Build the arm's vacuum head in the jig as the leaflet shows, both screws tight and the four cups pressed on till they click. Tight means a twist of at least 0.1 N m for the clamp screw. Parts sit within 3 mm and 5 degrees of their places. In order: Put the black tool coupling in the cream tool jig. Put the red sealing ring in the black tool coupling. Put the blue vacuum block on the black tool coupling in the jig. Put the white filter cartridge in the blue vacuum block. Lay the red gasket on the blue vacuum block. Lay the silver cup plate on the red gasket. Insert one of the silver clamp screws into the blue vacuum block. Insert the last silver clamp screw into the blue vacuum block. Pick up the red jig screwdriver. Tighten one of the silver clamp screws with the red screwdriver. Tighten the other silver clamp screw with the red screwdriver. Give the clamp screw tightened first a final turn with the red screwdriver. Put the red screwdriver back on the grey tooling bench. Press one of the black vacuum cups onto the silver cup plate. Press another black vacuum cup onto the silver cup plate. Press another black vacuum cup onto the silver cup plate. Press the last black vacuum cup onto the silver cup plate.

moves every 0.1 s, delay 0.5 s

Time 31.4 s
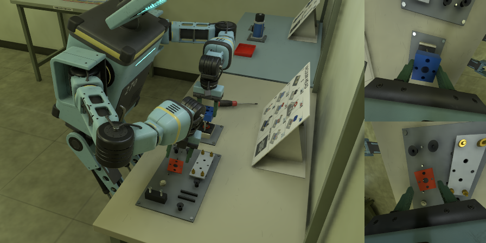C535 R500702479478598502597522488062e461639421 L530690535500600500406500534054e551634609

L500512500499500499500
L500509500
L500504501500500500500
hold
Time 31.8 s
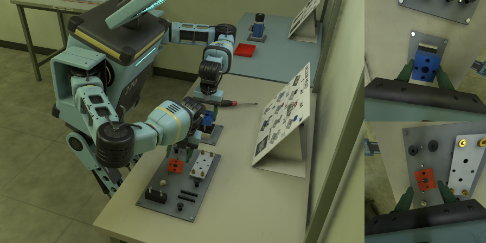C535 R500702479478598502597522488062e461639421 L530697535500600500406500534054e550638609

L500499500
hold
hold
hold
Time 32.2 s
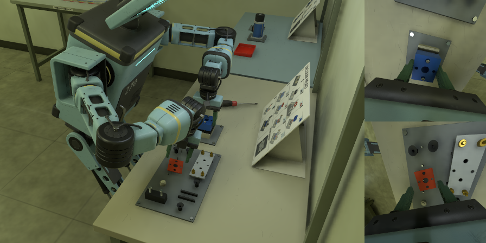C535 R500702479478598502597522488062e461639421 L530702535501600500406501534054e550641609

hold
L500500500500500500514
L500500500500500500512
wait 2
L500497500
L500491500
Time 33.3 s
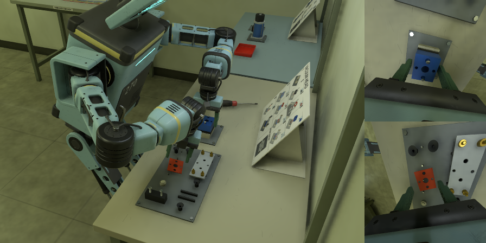C535 R500702479478598502597522488062e461639421 L530702535500600500406500534066e550641609

L534490529498498501466
L538497533497496501500
L539500533497496501500
L538501533497496500500e493500541
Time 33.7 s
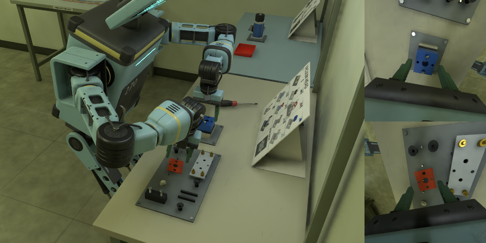C535 R500702479478598502597522488062e461639421 L531693536500600500406501534066e551635610

L539501533497495500500e491499540
L539501533496495501500e490501536
L539501533496496501500e490502531
L539501533497496500500e490502527
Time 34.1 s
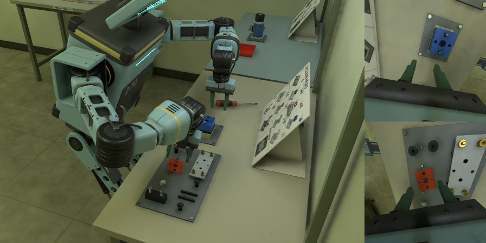C535 R500702479478598502597522488062e461639421 L547690550499600496404501530032e549635629

L538501533497495500500e490502523
L538501533497495501500e491502520
L539501533497496501500e492501516
L539501533496496501500
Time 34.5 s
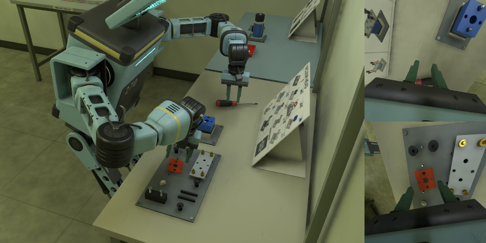C535 R500702479478597502597522488062e461639421 L563691565499599490403501523032e545635645

L540500531496495500500
L542502529497495501500
L545501520498496501500
L548501508499498500500
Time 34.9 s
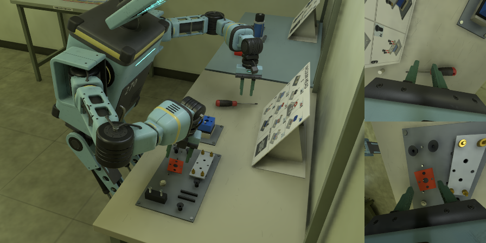C535 R500702479478597502597522488062e461639421 L580691580498599485401501516032e541636654

L547504497499499499500
L542511489e517502454
L530517488
L516518492501500499500
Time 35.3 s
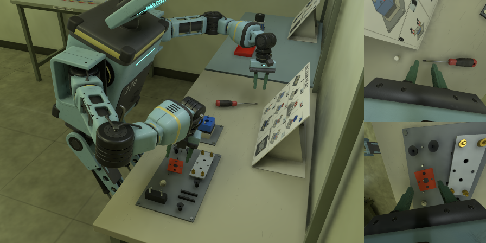C535 R500702479478598502597522488062e461639421 L598691593498598480400500510032e541637653

L506515497
L501507499
hold
hold
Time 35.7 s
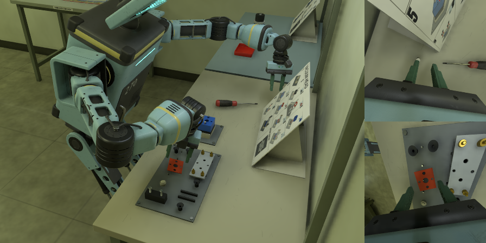C535 R500702479478597502597522488062e461639421 L616696590498598478400499509032e548639636

hold
hold
hold
hold
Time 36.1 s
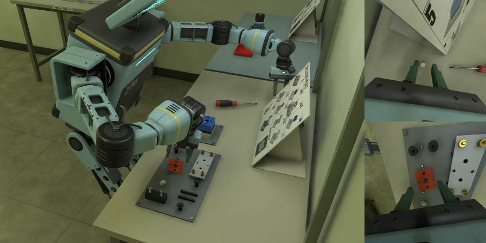C535 R500702479478598502597522488062e461639421 L617700590498598479400500509032e548641633

L502505505
L503511510
L503518509
L502521504
L500519500
L500512498
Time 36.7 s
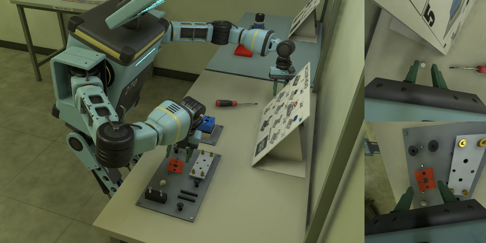C535 R500702479478598502597522488062e461639421 L617701591498598479400500509032e548641633

L500505499
hold
hold
L500500500500500500468
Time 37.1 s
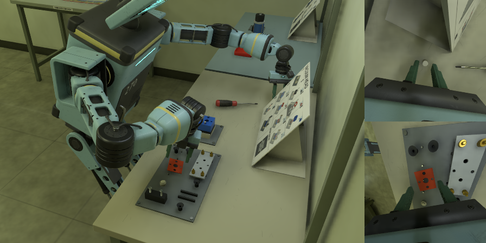C535 R500702479478597502597522488062e461639421 L618709593498598479400500509032e548645632

hold
hold
hold
hold
hold
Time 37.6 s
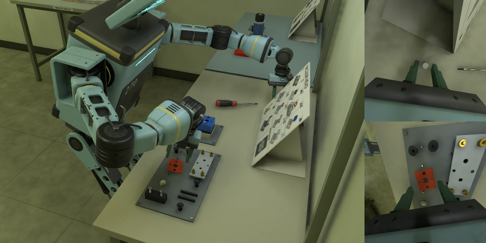C535 R500702479478598502597522488062e461639421 L618710593498598479400500509032e548646631

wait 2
L500490500
L500479501
L499466501
L495458501500501500500e500478512
L487457504500503500500
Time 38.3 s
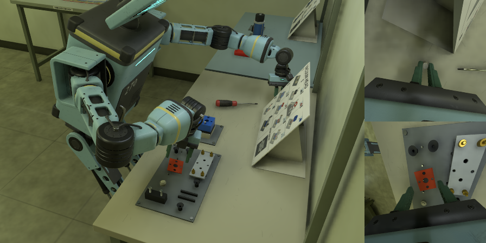C535 R500702479478598502597522488062e461639421 L618710592498598479400500509014e548646631

L475465506500503501500
L464479497500504501500
L457491485499504501500
L455498476500504501500
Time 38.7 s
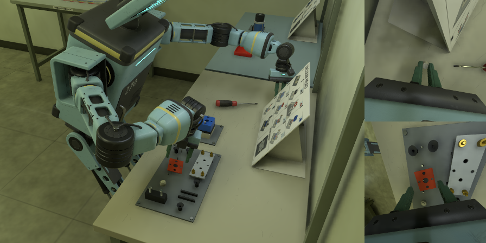C535 R500702479478597502597522488062e461639421 L618699593499598479400500509014e548639635

L456500471500504501500e495498511
L457501468500505501500e498498504
L457501468499505501500e500499500
L458501469499504501500
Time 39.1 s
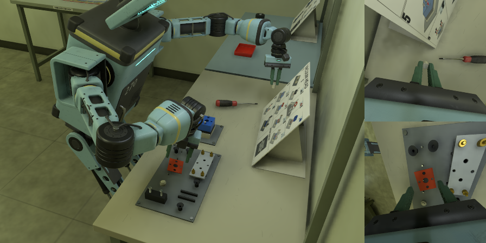C535 R500702479478598502597522488062e461639421 L605686592498598480401501514014e543635648

L459501470500504501500
L458500469500504500500
L458500468500504500500
L458500469500505501500
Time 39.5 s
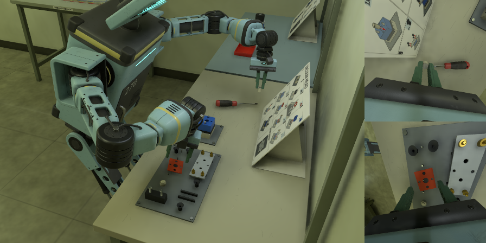C535 R500702479478597502597522488062e461639421 L587686579496598480402501521014e542635651

L458500469500505501500e507497481
L458500469500504500500
L459500469500503500500
L459501470500502501500
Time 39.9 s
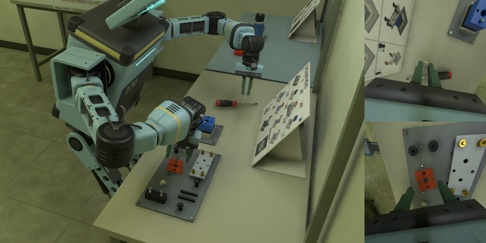C535 R500702479478597502597522488062e461639421 L569686566495598480403501526014e544635647

L459501470499502500500
L461505471e506500469
L465509475e504501469
L478513484
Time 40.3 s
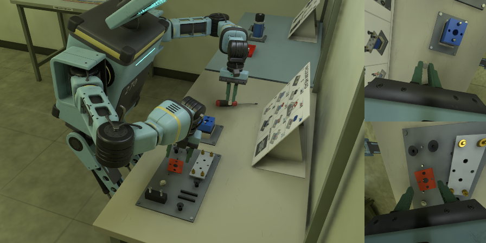C535 R500702479478598502597522488062e461639421 L551686552494598481405500532014e547635637

L490515493
L497512498
L500504500
hold
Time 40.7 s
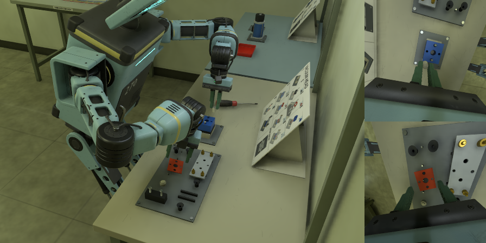C535 R500702479478597502597522488062e461640421 L534688538494598480406501534014e550635623

hold
hold
hold
hold
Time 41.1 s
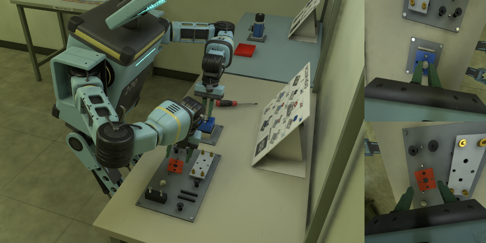C535 R500702479478597502597522488062e461639421 L529693535493598480406500534014e550638621

L501500500
L502502501501500501500
L502503501
L501504501
L500504500
L499505500
L500505500
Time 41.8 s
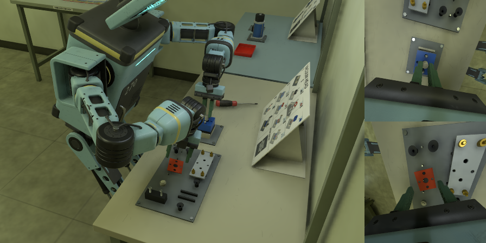C535 R500702479478598502597522488062e461639421 L530693535493598481406500534014e550638621

L500504500
L500504500
L500505500
L500504500
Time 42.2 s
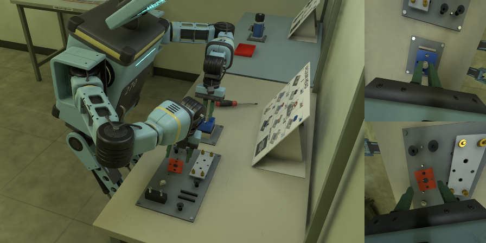C535 R500702479478598502597522488062e461639421 L530695535492598481406499534014e550639621

hold
hold
hold
L500500500500500500515
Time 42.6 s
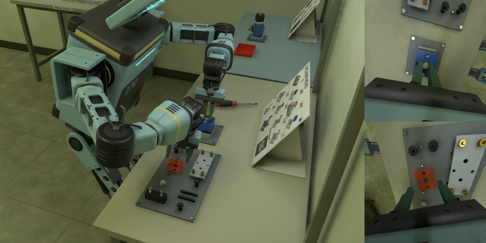C535 R500702479478598502597522488062e461639421 L530697535492598481406499534014e550640621

L500500500500500500510
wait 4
L500495500
L500487500
L506483509500504499500
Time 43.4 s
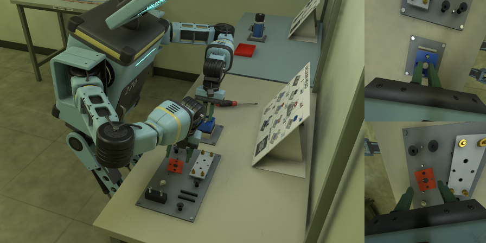C535 R500702479478598502597522488062e461639421 L530697535492598481406499534018e550640621

L516485524501511497500
L524490535502519495500e496489534
L527497540502526495500e494491536
L528501542503529494524
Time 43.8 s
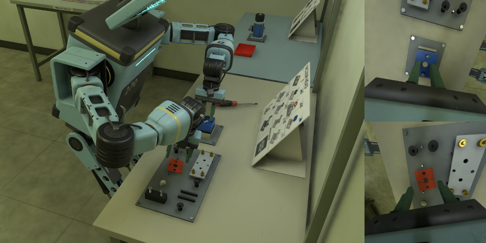C535 R500702479478598502597522488062e461639421 L530696535492598481406499534024e550639621

L529502543504531494500
L529501542504531494500
L529502542505531495500
L528502542505531496500
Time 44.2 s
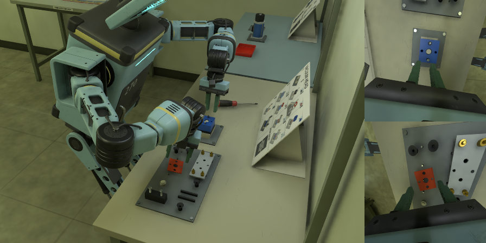C535 R500702479478598502597522488062e461639421 L537690547494599484416504553024e548635634

L529502543505531496500e487496527
L528507541504525497500e487497525
L526513538502515499500
L520517529501507499500
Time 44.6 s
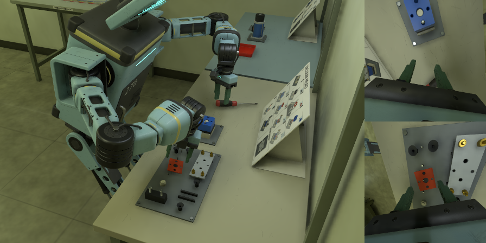C535 R500702479478598502597522488062e461639421 L549691566497600492449506586048e544635648

L511518516
L503515506
L501507501
hold
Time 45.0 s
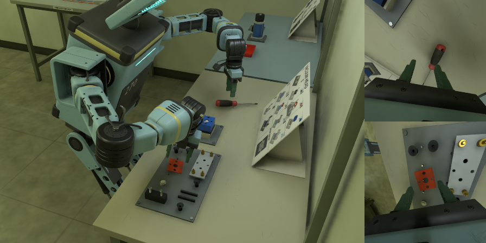C535 R500702479478598502597522488062e461639421 L561693584500600499487501599048e538634659

hold
hold
R500501500
R500503500
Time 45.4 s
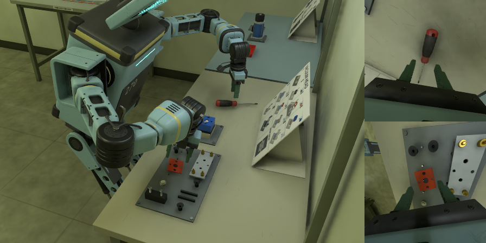C535 R500702479478598502597522488062e461639421 L565700591500600499490501600048e536637661

R499505500
R499505501500499500500
R499505501
R499505500
R499505500
R499505500
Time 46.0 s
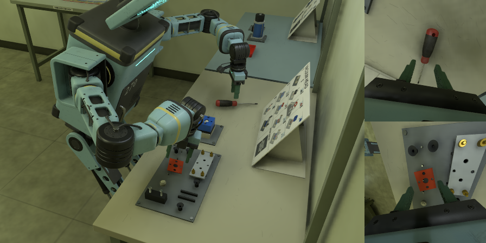C535 R500703479478598502597522488062e461640421 L565700591501600499490501600048e536637661

R499505501
R500505501
R500505501500499499500
R499505500
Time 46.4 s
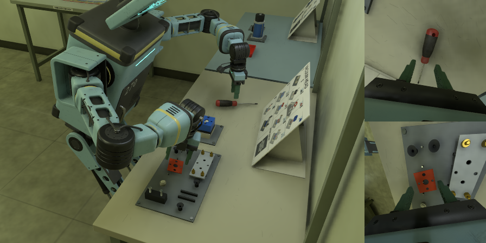C535 R500705479478597502597522489062e461641421 L565700591501600499490501600048e536637661

R499505500
R499505500
R499505500
R499505500
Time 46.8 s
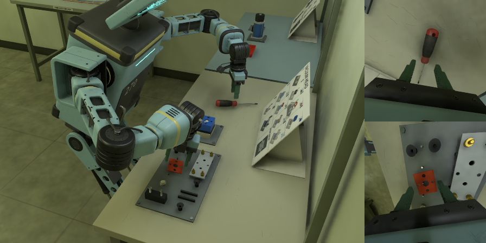C535 R499707480478598502597522489062e461642421 L565700591501600499490501600048e536637661

R499505500
R499505500
R499504500
R500500500
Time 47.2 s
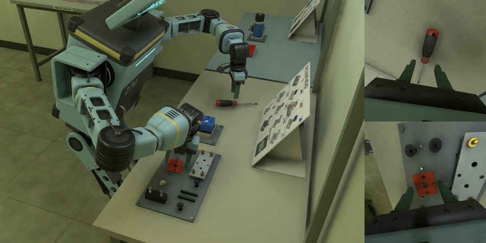C535 R499710480479598502597521490062e461643421 L565700591501600499490501600048e536637661

hold
hold
hold
hold
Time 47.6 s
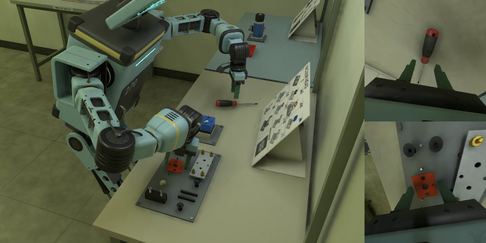C535 R499711480479598502597521490062e460644421 L565700591501600499490501600048e536637661

hold
R500500500500500500460
R500500500500500500460
R500500500500500500460
R500500500500500500460
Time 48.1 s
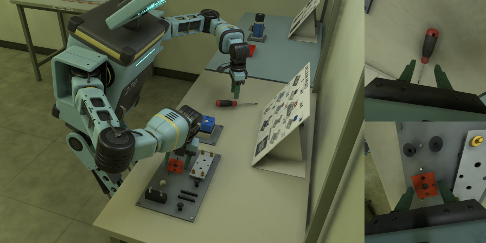C535 R499711480479598502597521490062e460644421 L565700591501600499490501600048e536637661

R500500500500500500471
hold
hold
hold
hold
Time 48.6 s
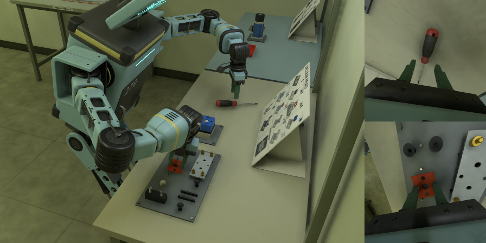C535 R499711480479598502597521490022e460644421 L565700591501600499490501600048e536637661

hold
R499499500499500499540
R498498501499500496540
R498497501500500494540
R498496500500500493540
R498496500499500493535
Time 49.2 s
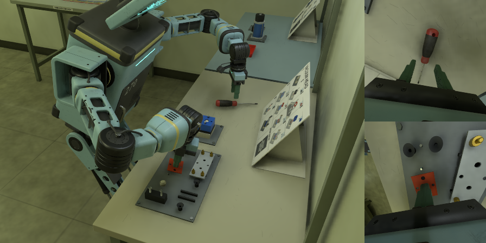C535 R499711480479598502597521490000e460644421 L565700591501600499490501599048e536637661

R497498501499500492500
R497499501499500492500
R497499500499500493506
R498499500499500495500
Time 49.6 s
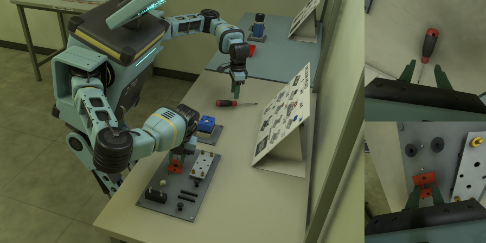C535 R498710480485599501598515490042e457643419 L565700591501600499490501600048e536637661

hold
R500503500500500500500
R500505500
R500505500
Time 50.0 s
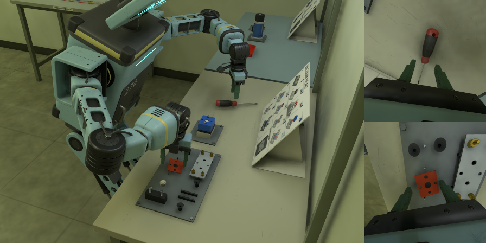C535 R497709480497600500599503490076e453643418 L565700591501600499490501600048e536637661

R500505500
R500505500
R500505500
R500505500
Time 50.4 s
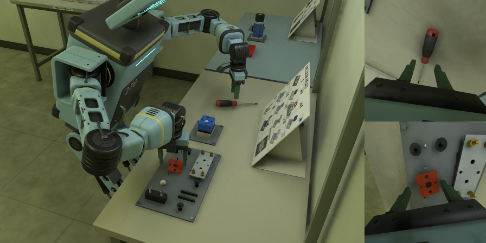C535 R497710480500600499599500490076e453644417 L565700591501600499490501599048e536637661

R500505500
R500505500
R500500500
hold
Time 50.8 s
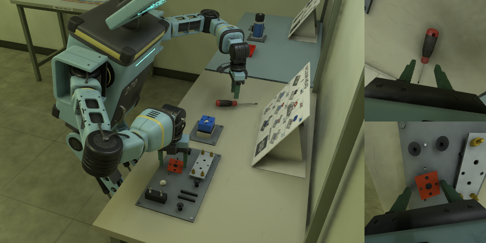C535 R497712480500600499599500490076e453645418 L565700591501600499490501599048e536637661

hold
hold
hold
hold
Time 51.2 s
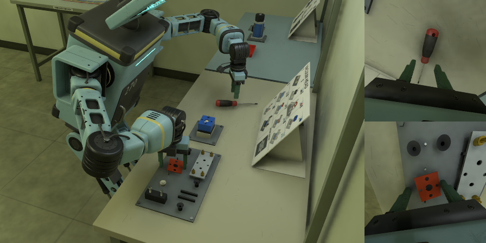C535 R496713480499600499599500490076e453645418 L565700591501600499490501599048e536637661

R500500500500500500483
hold
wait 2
R500500500500500500460
R500500500500500500460
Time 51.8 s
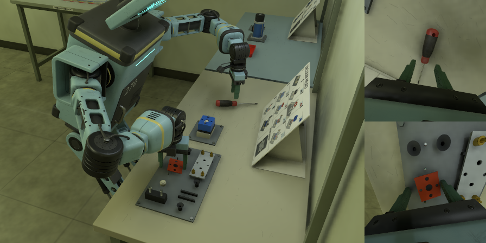C535 R497713480500600499599500490069e453645418 L565700591501600499490501600048e536637661

R500500500500500500490
R501500500500500500490
R501500500500500500490
R500500500
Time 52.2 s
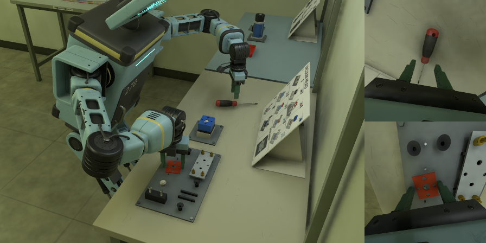C535 R496713480500600499599500490054e453645418 L565700591501600499490501600048e536637661

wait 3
R500490500
R501479500
R502468503500501500500
R505461509500503500500
R512462519500504500500
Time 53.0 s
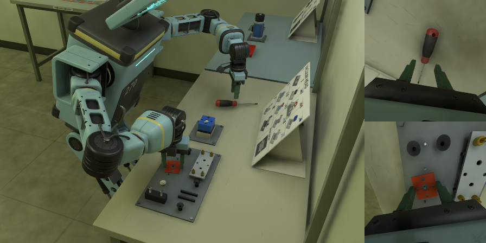C535 R497713480500600499599500490054e453645418 L565700591501600499490501599048e536637661

R518469528501505501500e536485515
R523480535501506501500e543489521
R526489540501506500500e546494527
R526495541500506500500
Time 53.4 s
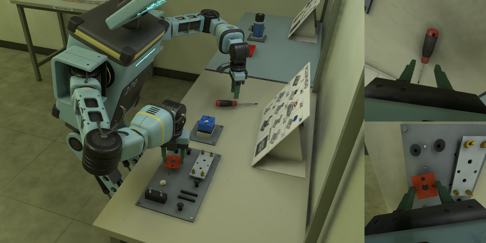C535 R497703481500600499599500489054e454640418 L565700591501600499490501600048e536637661

R526496541500506500500
R527496541501506500500
R527496541501506500500
R526497541501506499500
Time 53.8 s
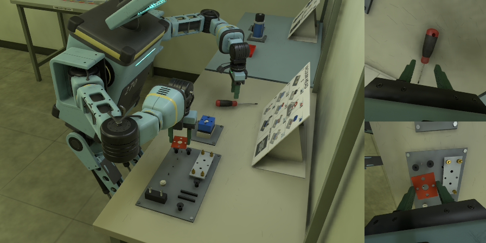C535 R505691494500600500598500480054e472635427 L565700591501600500490501599048e536637661

R526498541500505499500e529497539
R525502538500503500500e525498538
R522507534e519502534
R514512522
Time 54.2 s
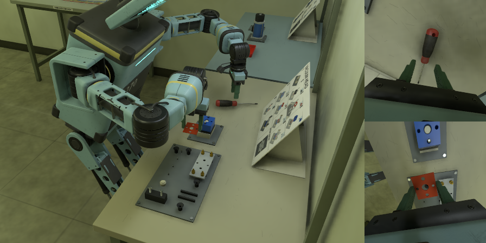C535 R517689512499600500596501471054e489635443 L565700591501600500490500599048e536637661

R506514509
R501511501
hold
R500500500
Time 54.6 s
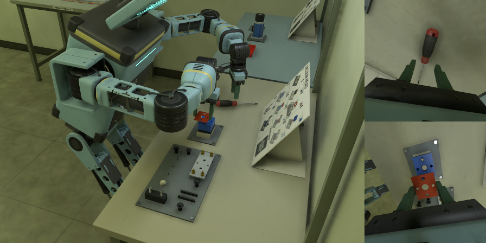C535 R527689530499600500594501465054e500635460 L565700591501600500490501600048e536637661

hold
hold
hold
hold
